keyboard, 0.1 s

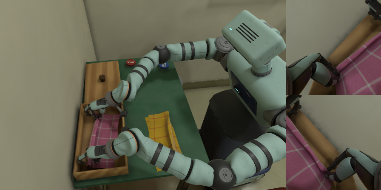R -213 695 487, -34 94 -4, -93 -34 -12, 10, tips 10 21 105, 17 32 101, 4 55 105. L -188 694 292, -34 94 -4, 93 34 12, 13, tips 9 -25 104, 17 -31 101, 4 -70 106. Base. Camera 723, 0 75 66, 100 0 0

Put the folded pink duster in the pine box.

R> r1 z3 thumb 2 0 0 index 1 23 6 middle 0 -3 1 L> d1 r1 z4 thumb 2 5 0 index 1 -19 5 middle 0 10 0
